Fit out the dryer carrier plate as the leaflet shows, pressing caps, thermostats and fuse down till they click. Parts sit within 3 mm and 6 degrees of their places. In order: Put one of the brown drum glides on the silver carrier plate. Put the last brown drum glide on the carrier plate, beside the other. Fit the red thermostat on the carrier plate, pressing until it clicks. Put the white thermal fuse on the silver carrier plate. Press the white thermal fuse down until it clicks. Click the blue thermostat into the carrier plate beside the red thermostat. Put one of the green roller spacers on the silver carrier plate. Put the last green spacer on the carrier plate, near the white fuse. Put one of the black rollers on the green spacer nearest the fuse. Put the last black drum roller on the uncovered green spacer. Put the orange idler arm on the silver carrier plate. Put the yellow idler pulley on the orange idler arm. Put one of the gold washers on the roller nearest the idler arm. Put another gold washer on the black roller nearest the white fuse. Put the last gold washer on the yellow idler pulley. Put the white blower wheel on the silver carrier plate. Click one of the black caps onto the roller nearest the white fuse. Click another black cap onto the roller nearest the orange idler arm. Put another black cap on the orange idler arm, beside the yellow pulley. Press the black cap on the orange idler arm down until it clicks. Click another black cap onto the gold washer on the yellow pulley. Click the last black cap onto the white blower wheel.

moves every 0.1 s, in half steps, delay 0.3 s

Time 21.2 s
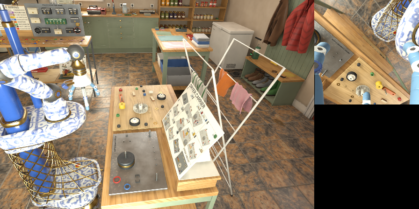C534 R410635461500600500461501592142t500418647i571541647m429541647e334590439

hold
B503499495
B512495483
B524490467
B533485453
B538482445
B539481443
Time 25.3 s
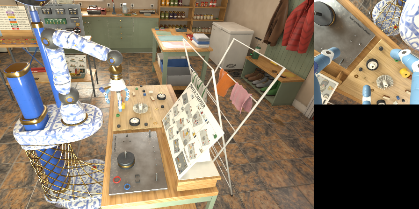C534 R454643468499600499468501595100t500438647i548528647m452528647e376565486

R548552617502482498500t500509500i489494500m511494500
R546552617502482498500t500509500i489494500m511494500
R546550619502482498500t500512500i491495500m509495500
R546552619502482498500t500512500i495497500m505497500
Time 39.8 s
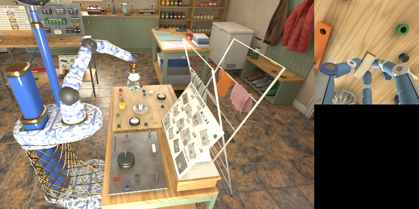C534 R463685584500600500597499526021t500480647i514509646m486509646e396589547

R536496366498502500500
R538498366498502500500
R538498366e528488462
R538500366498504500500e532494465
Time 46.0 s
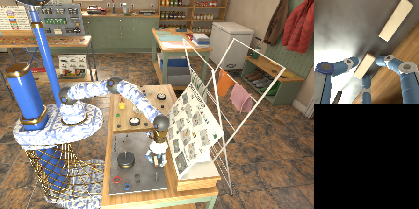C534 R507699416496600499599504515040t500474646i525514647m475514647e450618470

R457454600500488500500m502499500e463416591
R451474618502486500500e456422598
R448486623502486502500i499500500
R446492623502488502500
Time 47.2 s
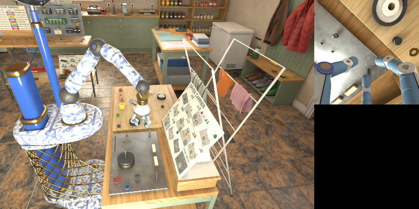C534 R483683475498600498592503538038t500473646i523514647m477513647e421581509

R448500621502486500500e442482519
R448498621502486500500e448486518
R448500621502488502500
R448500619502488502500
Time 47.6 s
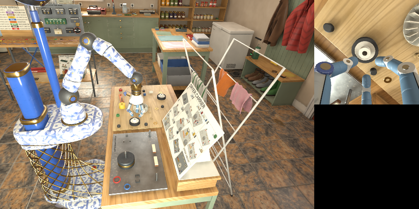C534 R473683501498600498588502547038t500473646i523514647m477513647e407575516

R448500619502486500500
R448498619502486500500
R448498619502488500500
R450500622502488500500e472510538
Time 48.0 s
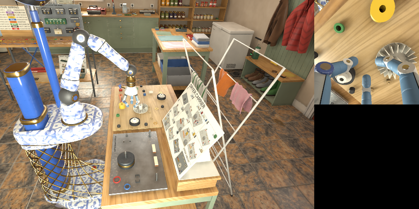C534 R462683526498600499584502555038t500473646i523514647m477513647e397573520

R450500622502486500500
R450502622502486500500
R450502620502488500500
R450506620502488498500
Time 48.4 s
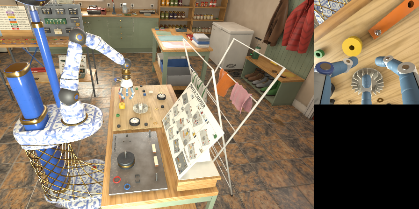C534 R451683552499600499578501562038t500473646i523514647m477513647e391574526

R450510622502486498500e479532555
R453514614502486500500e481538558
R457520600502488500500
R467520580502492500500
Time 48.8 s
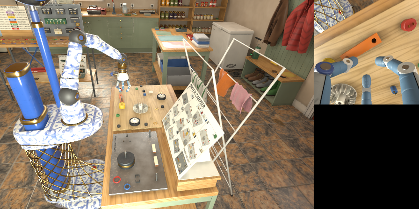C534 R441684578500600499572501569038t500473646i523514647m477513647e386578536

R480516551502494500500
R492510527
R498506510
hold
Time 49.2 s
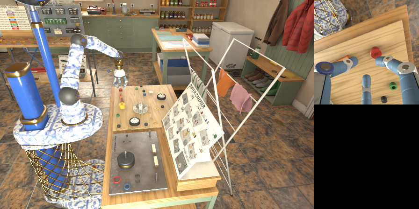C534 R432688600500600498566501575038t500473646i523514647m477513647e383586547

hold
hold
hold
hold
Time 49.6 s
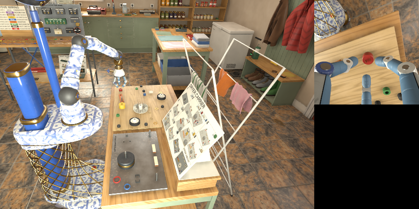C534 R430689603500600499565501576038t500473646i523514647m477513647e383588549

R502498498
hold
R502498500
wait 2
R500510502
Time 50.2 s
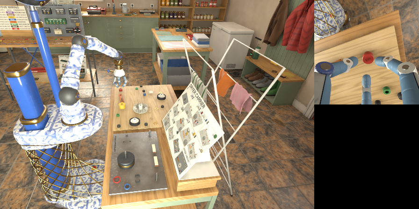C534 R431689603500600499565501576038t500473646i523514647m477513647e383588549

R499520504
R501532504
R502536502
R500532502
R500522500502500498500t500502500i498498500m503499500
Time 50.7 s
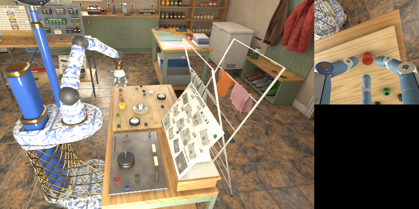C534 R431691604500600499565501576038t500473646i523514647m477513647e384589550

R500510500t500508500i493496500m508496500
Rt500502500i496498499m504498499
Rt500511496i486492494m514492494
Rt500503500i497498500m503498500
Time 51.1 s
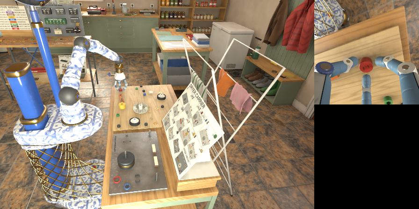C534 R431698604500600500565500576037t500473646i523513647m477513647e385592552

Rt500500501i501500500m499500500
Rt500509496i489494494m512493494
Rt500519490i476486485m524486484
R500496500t500525486i470483479m530483478
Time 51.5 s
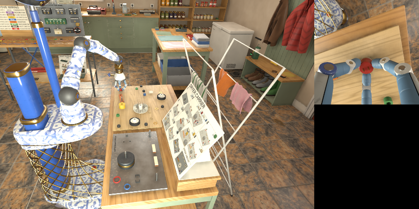C534 R431698604500600500565500576024t500479646i517510645m483510646e385592552

R500482498t500523487
R500460498i473484480
R502426490
R505400479i473484481e487460457
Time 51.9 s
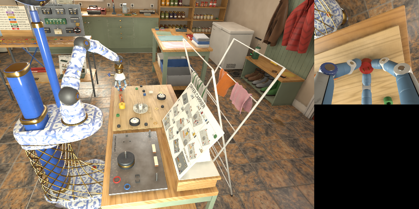C534 R431698604500600500565500576022t500480646i516509645m484509645e385591552

R512410449
R521436420498502502500
R529464395
R532482380
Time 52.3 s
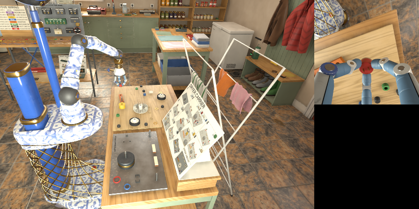C534 R431684602500600501565499576021t500481645i515509645m484509645e383585546

R533492370
R534496368e505466430
R535498370498502500500e505472434
R535500370e507478434
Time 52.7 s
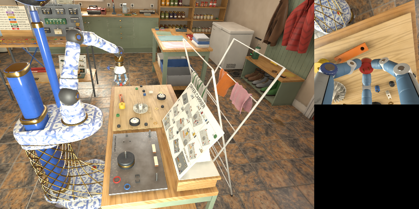C534 R437674582500600501566500576021t500481645i515509645m484509645e383575531

R535500370e508482437
R535500370e508486440
R533500370498502500500e507490446
R531502369
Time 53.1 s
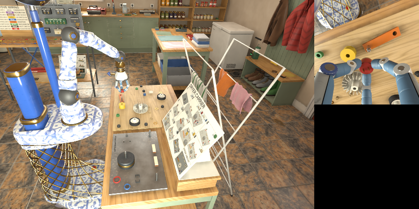C534 R444674555500600501566499575021t500481645i515509645m484509645e385569516

R529502369
R527500369
R525500368498502500500
R524500366
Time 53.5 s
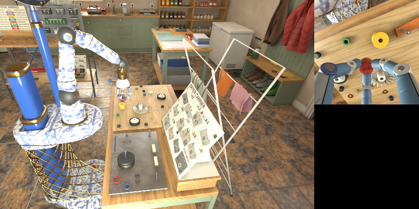C534 R450674527500600501567499574021t500481645i515509645m484509645e386566503

R520500365
R518500365
R513502366498502500500
R512500366e550512516
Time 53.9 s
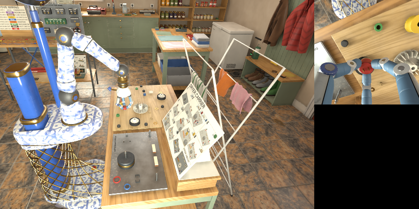C534 R455674499500600501567499574021t500481645i515509645m484509645e387566497

R510500364
R508500364
R506500361496502499500
R506500363
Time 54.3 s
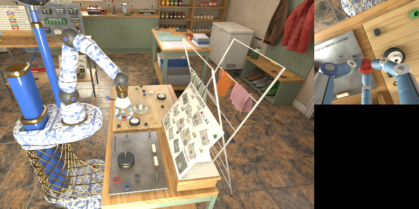C534 R458674471500600501568499573021t500481645i515509645m484509645e395567499

R506500363498502498500
R506502361498502498500e575538447
R504506361e573546439
R506512363
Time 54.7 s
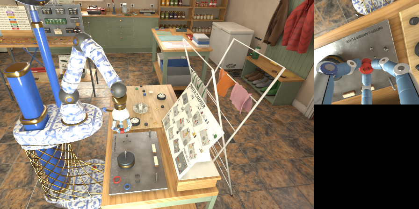C534 R458674443499600501568500573021t500481645i515509645m484509645e409572495

R504524365496502499500
R503534369
R504548387
R503554407e532560426
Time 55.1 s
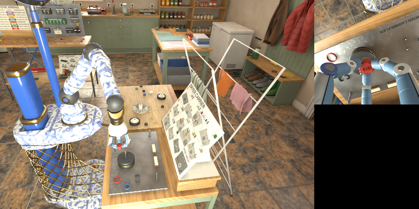C534 R459675415500600501569500573021t500481645i515509645m484509645e424582482

R502548439498502498500e522546451
R501536466
R500518486
hold
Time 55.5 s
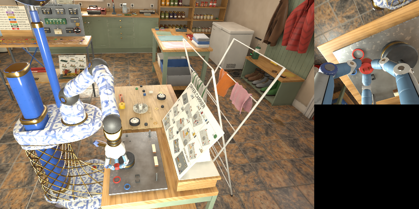C534 R459684391499600501569500572021t500481645i515509645m484509645e433594464

hold
R500500500
hold
hold
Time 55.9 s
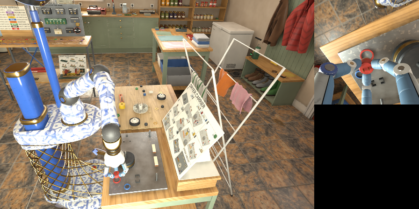C534 R459689387500600500570500571021t500481645i515509645m484509645e434598460

hold
R498500500
hold
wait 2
R500506502498498502500
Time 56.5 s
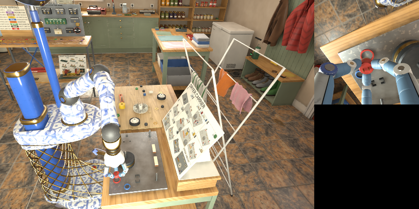C534 R459689387500600500570500571021t500481645i515509645m484509645e434598460

R497512504
R497518506496496501500
R495520503493496503500
R498522502
R500522500
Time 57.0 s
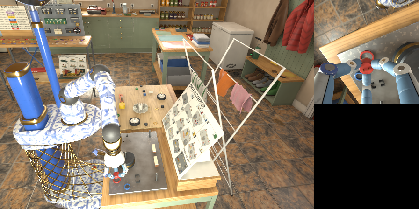C534 R459690387499600499569501572021t500481645i515509645m484509645e434598460

R500522500
R500520500
R500518500
R498520500
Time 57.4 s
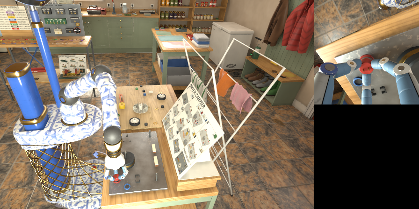C534 R459695387498600496568504573021t500481645i515509645m484509645e436599461

R498522500
R498526500
hold
R498524500
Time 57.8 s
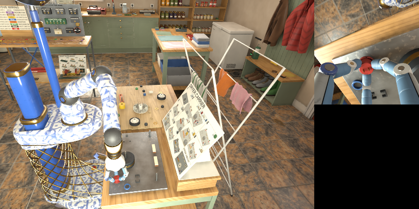C534 R459698387498600496568504573021t500481645i515510644m484510645e436600460

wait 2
R498514500
R498504500t500517491i479487487m522487486
R498502500t500506498i492495497m508495497
Rt500499500i499500500m501500500
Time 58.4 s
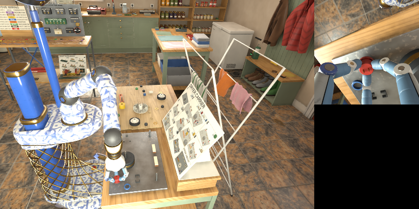C534 R459698387499600496568504573021t500481645i515510644m484510644e436600460

Rt500499500i501500500m499500500
Rt500499499i501501499m499501499
Rt500499499
R498500500
R498482500t500499500e501496506
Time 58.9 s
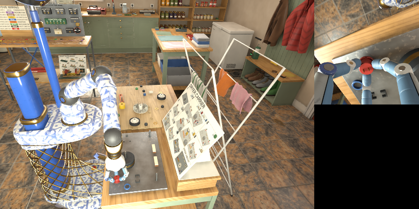C534 R459698388498600496568504573025t500479645i516511645m482511645e436600460

R500460502500498500500t500498502i505501502m496501502
R501426506500496500500t500499501i500498501m502498500
R504402515502494500500t500507497i491493496m511493495
R506410539502494500500t500516493i480488489m521488489
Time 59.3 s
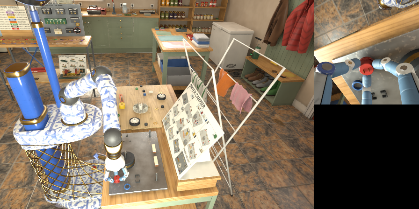C534 R459697387498600496568504573027t500478644i517511644m481512645e436600461

R510438566502494500500t500499501i501501501m499501501e479456555
R517466598502492500500t500500501i499500501m500500501e478458573
R519484619502492500500t500489505i513508507m487508507e473458581
R521494631502492500500e469458582
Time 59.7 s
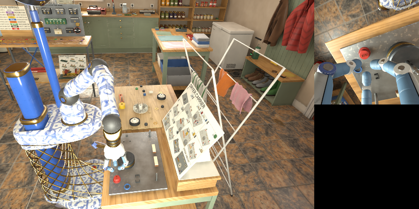C534 R459679391498600496565504576011t500484642i511506641m489506641e431592466

R521498633502492500500t500495502m493504503e463462577
R521500633502492500500e460468571
R521500633504492501500e460474562
R521500633504492501500e460478556
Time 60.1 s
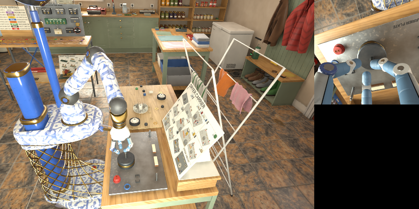C534 R463675414499600497561503579024t500479646i516510645m483510645e425582483

R521502631502492500500
R521502633502492500500
R521500631502492500500
R519500631504492501500
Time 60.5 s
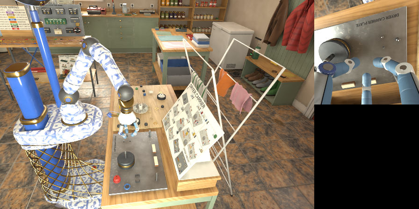C534 R469674446500600497556502583030t500477646i520511646m481511646e415575499

R522500629504492501500e479500541
R522500629502492500500e485504544
R521500631502492500500e489506543
R521500631502492500500e493508541
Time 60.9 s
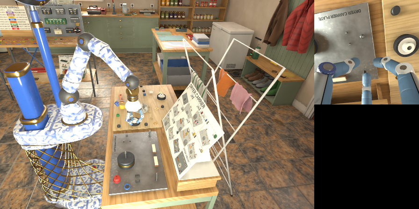C534 R473675470500600498552502585030t500477646i520511646m481511646e409573505

R522500629502492500500e497512542
R522498629502492498500e499516544
R522500629504492499500e503520547
R522500629504492499500
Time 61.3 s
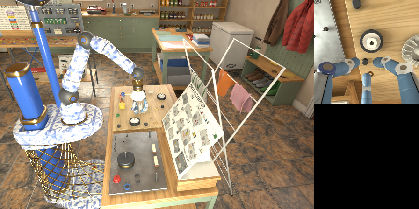C534 R478675498500600498547501588030t500477646i520511646m481511646e407575515

R524500629502492498500
R524498629502492498500
R521500631502492498500
R524500629502492498500e518546554
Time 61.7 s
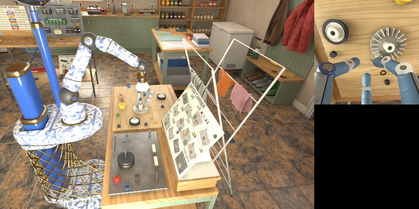C534 R483675525501600499542500591030t500477646i520511646m481511646e407579525

R524502629502492498500e521554556
R523506631502492498500e528560553
R524512629504492499500e535566548
R526524626504492499500
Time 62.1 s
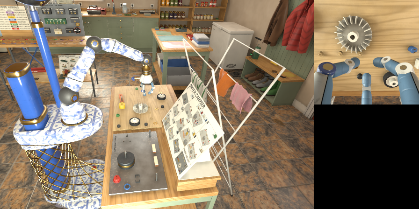C534 R488674553501600500536500593030t500477646i520511646m481511646e411587536

R525534622504494499500
R521546607504494499500
R519552586502494498500
R515548555502496498500
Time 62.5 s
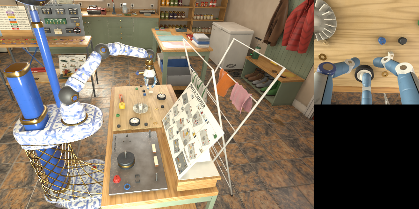C534 R493678584501600500530499595030t500477646i520511646m481511646e421607549

R509536530
R507516509504498499500
R504504503502498498500
hold
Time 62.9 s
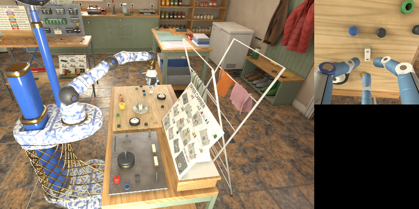C534 R496687599501600501527499596030t500477646i520511646m481511646e428622551

hold
hold
R500500498
R501506496
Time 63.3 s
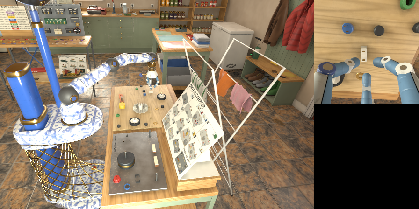C534 R496690601502600502526498596030t500477646i520511646m481511646e429625551

R499514494498500502500
R499524494497500504500
R501536494497502504500
R503536496
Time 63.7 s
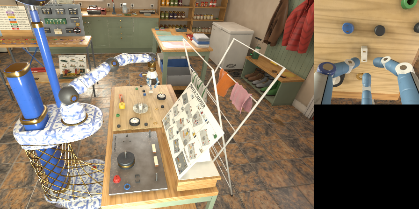C534 R496690600502600502526498596030t500477646i520511646m481511646e429624551

R500530498
R500516500t500505500i496498500m504498500
R500506500t500510500i492495500m508495500
Rt500503499i496498499m504498499
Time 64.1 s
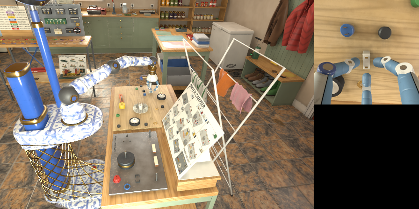C534 R496697599500600500527500596030t500477646i520511646m481511646e430628552

Rt500501500i499499500m501499500
Rt500503500i497498500m503498500
Rt500503500i496498499m503498499
Rt500507497i491495496m509495496
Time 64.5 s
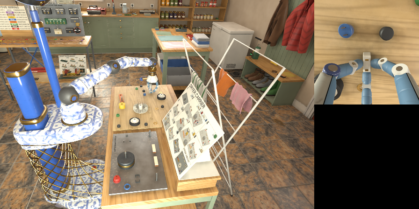C534 R496699599500600500527500596018t500483646i515509646m486509646e430628552

Rt500501499i498499499m502499499
Rt500505498i494496497m506497497
Rt500509496i489493494m510494494
R500488498t500511495i487492493m512493493
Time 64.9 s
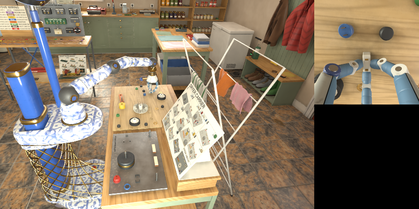C534 R496699599500600500527500596014t500485646i513508646m487507646e430628552

R500470498500502500500
R498454475500510500500m511494494
R492444434500520500500e462412496
R488446399500526500500
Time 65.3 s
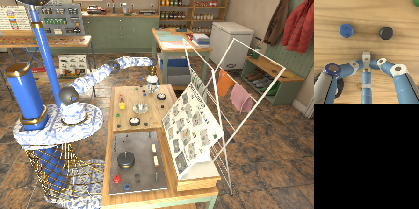C534 R496696599500600500528500596013t500486646i512507646m488507645e430627552

R488460376500530500500
R487478366498530502500
R486490362498530502500
R486494362498530502500e478444462
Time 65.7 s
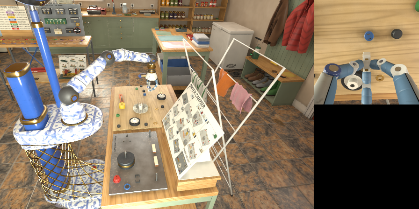C534 R495686581501600501544499590013t500486646i512507646m488507645e421607548

R488496362498530502500e484454463
R488496362498530502500e490460462
R488498362498530502500
R488498362498530502500
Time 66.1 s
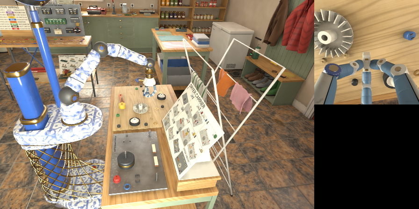C534 R492685556501600501560499580013t500486646i512507646m488507645e416596541

R490498363498530502500
R490498363498530502500e508482461
R489498365498530502500e512488465
R491498365498532500500i489491493m510494495e518492462
